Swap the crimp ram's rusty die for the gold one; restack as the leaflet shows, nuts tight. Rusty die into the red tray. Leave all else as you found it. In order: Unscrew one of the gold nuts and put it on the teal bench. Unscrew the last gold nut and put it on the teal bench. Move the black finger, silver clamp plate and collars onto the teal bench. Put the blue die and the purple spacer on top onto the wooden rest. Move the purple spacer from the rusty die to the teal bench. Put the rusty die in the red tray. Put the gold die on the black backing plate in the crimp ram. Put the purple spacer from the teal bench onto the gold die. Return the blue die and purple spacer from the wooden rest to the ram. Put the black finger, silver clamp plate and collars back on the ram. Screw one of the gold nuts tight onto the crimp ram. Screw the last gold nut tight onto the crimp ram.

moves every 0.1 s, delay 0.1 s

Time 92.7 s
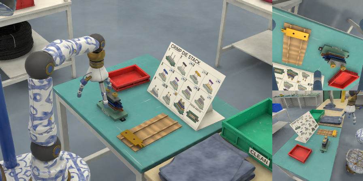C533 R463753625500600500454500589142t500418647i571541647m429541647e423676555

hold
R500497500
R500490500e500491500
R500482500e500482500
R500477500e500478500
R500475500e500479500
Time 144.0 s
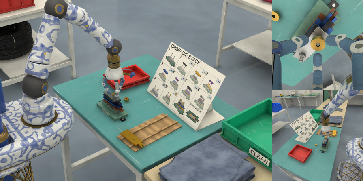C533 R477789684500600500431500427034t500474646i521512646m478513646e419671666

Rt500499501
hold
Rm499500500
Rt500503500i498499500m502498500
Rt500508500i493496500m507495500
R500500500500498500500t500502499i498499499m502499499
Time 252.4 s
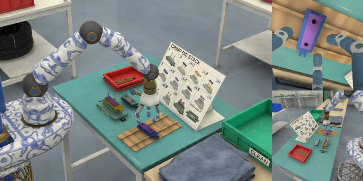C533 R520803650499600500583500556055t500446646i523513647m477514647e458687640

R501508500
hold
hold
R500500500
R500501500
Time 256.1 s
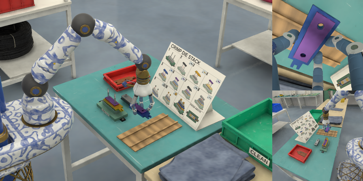C533 R509792661500600499577501563040t500457649i517511647m482511648e448678644

R458477542499501501500
R458481542499501502500
R462488539500501502500
R466495535500501502500
R473502528
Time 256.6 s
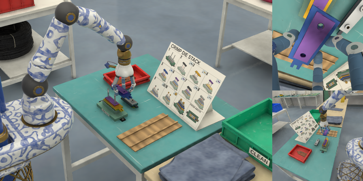C533 R486782682499600498579503561040t500457649i518511647m482511648e432669650

R480507521499501501500
R489509512
R495508505
hold
R500500499
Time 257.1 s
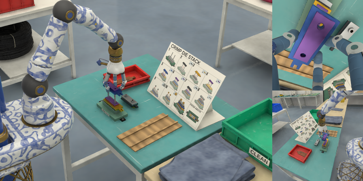C533 R477785692498600497580504560040t500457649i518511647m482511648e430670654

hold
R500499500
hold
R500500499
R500502498501500500500
R499503498
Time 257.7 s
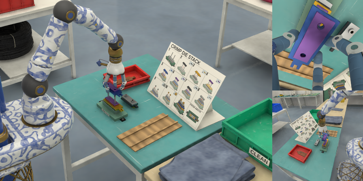C533 R477786691497600497580504560040t500457649i518511647m482511648e430670655

R499503499
R500504499
R500504499
R500503500
R500502500
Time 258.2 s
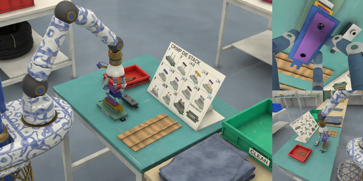C533 R477789691498600498580503560040t500457649i518511647m482511648e431671655

R500501500
hold
hold
R500501500
R500504500
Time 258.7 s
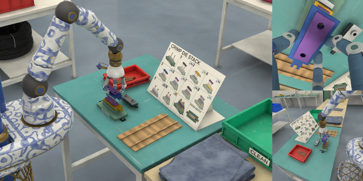C533 R477790691498600498580503560040t500457649i518511647m482511648e432671655

R500508500
R500510500
R500513500
R500517500
R500517500
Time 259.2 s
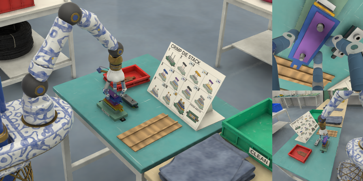C533 R477796691497600498580503560040t500457649i518511647m482511648e434673657

R500514500
R500510500
R500506500
hold
hold
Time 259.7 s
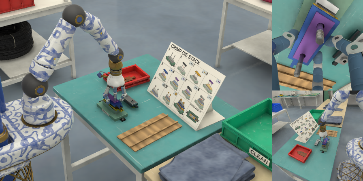C533 R477803691497600498580503560040t500456649i517510647m482511648e438676660

Rt500479498i508505500m494503500
Rt500476498i507504499m491505500
Rt500473498i507504499
R500501500t500488498i504503500m495504500
Rt500506499i500501500m501500499
R500500500t500513500i499499501
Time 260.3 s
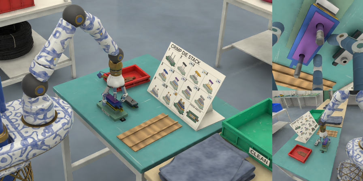C533 R477803691497600498580504560069t500430647i524514646m474515647e438677660

Rt500512500i498499500m503498499
Rt500507500i499499500
Rm501499500
Rt500502500
hold
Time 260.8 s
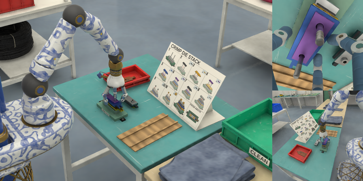C533 R477803691497600498580503560056t500445647i523514647m477513647e438677660

hold
R501493500
R502485501
R501473501
R500464500
R501463501
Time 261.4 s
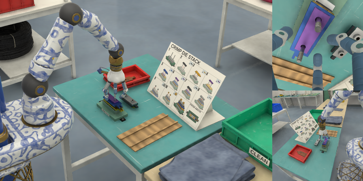C533 R477794691498600498580503560056t500445647i523514647m477513647e435674658

R505470504500500500500
R514487511
R523504518501500500500
R531521524501500499500
R535533527
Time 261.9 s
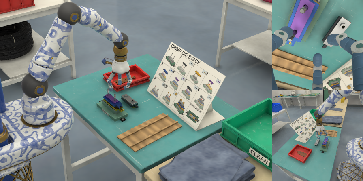C533 R485787697498600499580502560056t500446647i523514647m477513647e434673657

R533537526501500498500
R528535522
R518527514
R510518508
R504508503
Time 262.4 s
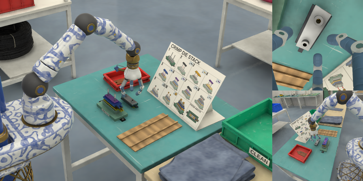C533 R498804709499600499580501560056t500446647i523514647m477513647e448690669

R501502500501500499500
R500500500
hold
R500501500
R500505499
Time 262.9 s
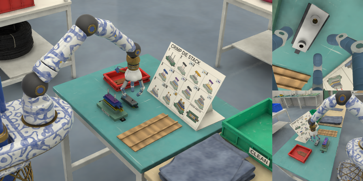C533 R499805709500600500580500560056t500446647i523514647m477513647e449691669

R500511499
R500517500
R500520500
R499518499
R498512499
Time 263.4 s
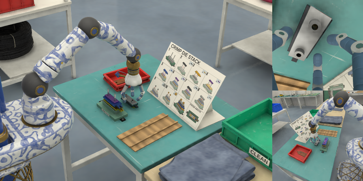C533 R499813709500600500580500560056t500446647i523514647m477513647e451695671

R499506499
hold
hold
hold
Rt500520500i493496500m506496500
hold
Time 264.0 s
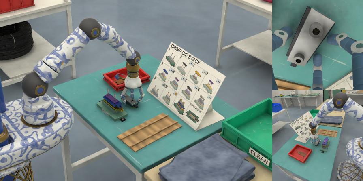C533 R498815709500600500580500560055t500446647i523513647m477513647e452696671

Rt500519500
Rt500520497i496496499m505496499
Rt500522496i494493498m507493498
Ri492489496m509489496
Ri491485494m508485495
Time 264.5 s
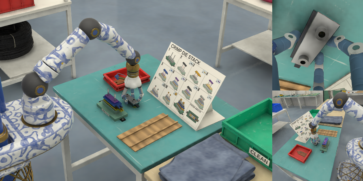C533 R498815709500600500580500560042t500460648i519515648m481515648e452696671

Ri491482493m508482494
Ri491481493m509481493
hold
hold
hold
R499496500
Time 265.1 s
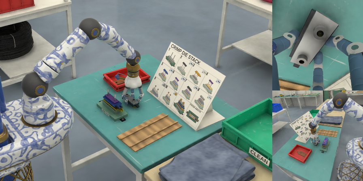C533 R499815709500600500580500560041t500458649i518512648m482512648e452696671

R498490499
R497479498
R495468496
R488458492499500501500
R480453486
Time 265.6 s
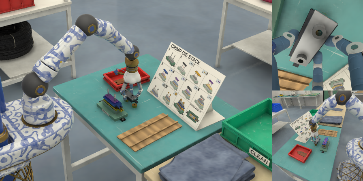C533 R497805708500600500580500560041t500457649i518511648m482511648e449691669

R473453480
R469456477499500502500
R469465478
R472476481498500502500
R478489485
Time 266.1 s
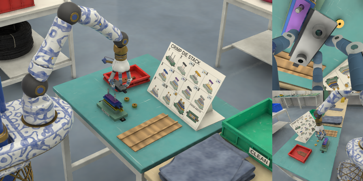C533 R482784697499600499580501560041t500457649i518511648m482511648e433673657

R485500488499500502500
R492506493
R496507497
R498505499499500501500
hold
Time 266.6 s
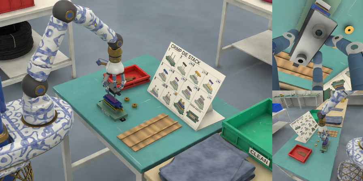C533 R476786692497600498580503560041t500457649i518510648m482511648e429669654

hold
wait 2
R500500500500500500500
R499502499500500499500
R498503499501500499500
R498502499501500499500
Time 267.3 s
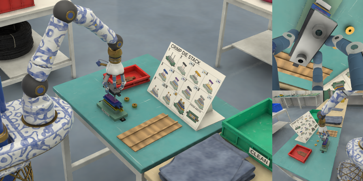C533 R476787692498600498580503560041t500457649i518510648m482511648e430670655

R499502499
R500503500
R500503500
R500502500
hold
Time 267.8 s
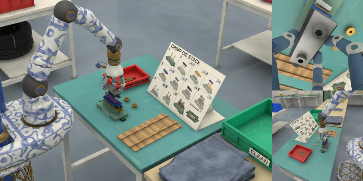C533 R476789692499600499580502560041t500457649i518510648m482511648e430670655

R500499500
hold
hold
R500501500
R500504500
R500506500
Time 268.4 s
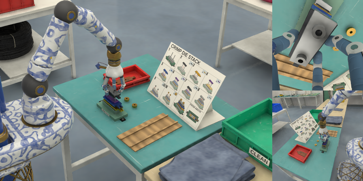C533 R476790692499600499580502560041t500457649i518510648m482511648e431671656

R500506500
R500506500
R500507500
R500509500
R500510500
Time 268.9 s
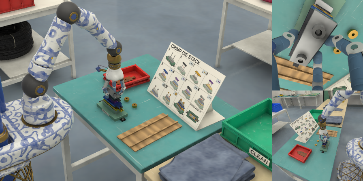C533 R476795692499600499580502560041t500456649i518510648m482511648e433672657

R499508500
R500505500
hold
R500501500
hold
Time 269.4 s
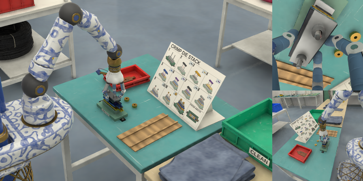C533 R476798692499600499580502560040t500456649i518510648m482510648e435674659

hold
Rt500479498i506503500m494503500
Rt500476498i509505500m491505500
Rt500473498i508505500m492505500
R499501499500500499500t500488497i505504500m495504500
Rt500506500i499500500m501500500
Rt500513500
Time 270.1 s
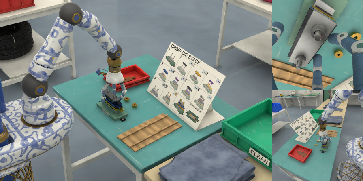C533 R476799692499600499580502560070t500430647i526514647m474515647e435674659

Rt500512500i497499499m503498499
Rt500507499
Rt500504500
hold
hold
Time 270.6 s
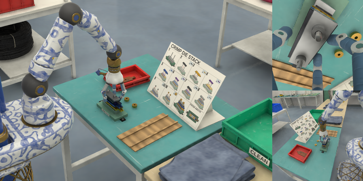C533 R476799692499600499580501560055t500445647i523513646m477513647e435674659

R501495501
R502489502
R501481501
R500475500
R500477500
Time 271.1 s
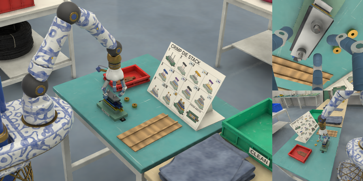C533 R476793692499600499580501560055t500446647i523513646m477513647e433672657

R500484500
hold
R500498500
hold
hold
Rm499500500
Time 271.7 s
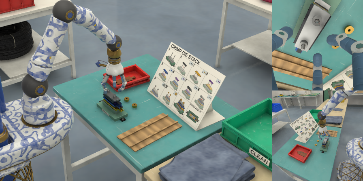C533 R476787692499600499580501560055t500446647i523513646m477513647e429670655

Rt500496501i507504503m493504503
Rt500487502i523513505m478513505
Rt500480501i538522502m462522502
Rt500479499i540523497m460523497
Rt500485498i528516495m472516495
Rt500492498
